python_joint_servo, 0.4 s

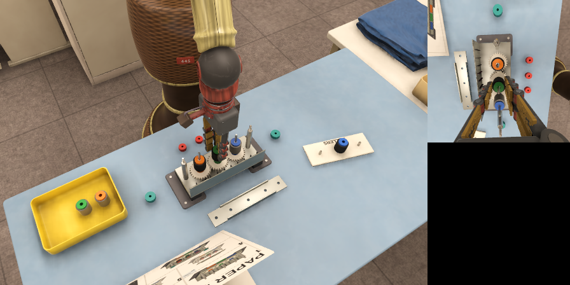R joints -6 25 33 83 0 38 -108, 628 59 96, 0 0 -100, -92 -40 0, 30. Torso joints 262. Base. Camera 1100 -4 817, -56 6 -82, 12 99 0
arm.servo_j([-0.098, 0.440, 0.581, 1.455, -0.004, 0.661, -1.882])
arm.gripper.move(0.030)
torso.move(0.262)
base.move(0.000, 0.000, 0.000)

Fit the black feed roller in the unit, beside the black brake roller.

arm.servo_j([-0.098, 0.452, 0.586, 1.449, -0.006, 0.652, -1.880])
arm.gripper.move(0.046)
